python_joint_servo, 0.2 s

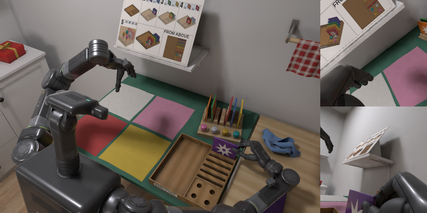R joints 64 47 -22 37 143 -95 -63, 577 -387 95, 4 90 -44, 52 36 78, 0, tips 30 50 120, 16 57 126, 5 44 122, -12 47 120, -27 49 110. L joints 117 29 -57 99 73 -113 61, 514 116 313, 0 0 -100, -100 0 0, 96, tips 15 12 123, 21 -106 124, 4 -106 125, -13 -107 122, -28 -104 102. Torso joints 152. Base. Camera -153 -475 956, 63 40 -67, 51 -86 -3
right.servo_j([1.110, 0.827, -0.387, 0.651, 2.491, -1.666, -1.092])
right.gripper.move(0.000)
right.move_thumb(0.030, 0.050, 0.120)
right.move_index(0.016, 0.057, 0.126)
right.move_middle(0.005, 0.044, 0.122)
right.move_ring(-0.012, 0.047, 0.120)
right.move_little(-0.027, 0.049, 0.110)
left.servo_j([2.047, 0.505, -0.998, 1.722, 1.272, -1.979, 1.058])
left.gripper.move(0.096)
left.move_thumb(0.015, 0.012, 0.123)
left.move_index(0.021, -0.106, 0.124)
left.move_middle(0.004, -0.106, 0.125)
left.move_ring(-0.013, -0.107, 0.122)
left.move_little(-0.028, -0.104, 0.102)
torso.move(0.152)
base.move(0.000, 0.000, 0.000)

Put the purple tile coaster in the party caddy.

right.servo_j([1.114, 0.818, -0.389, 0.623, 2.485, -1.679, -1.109])
right.move_thumb(0.021, 0.065, 0.112)
right.move_index(0.020, 0.038, 0.119)
right.move_middle(0.005, 0.045, 0.122)
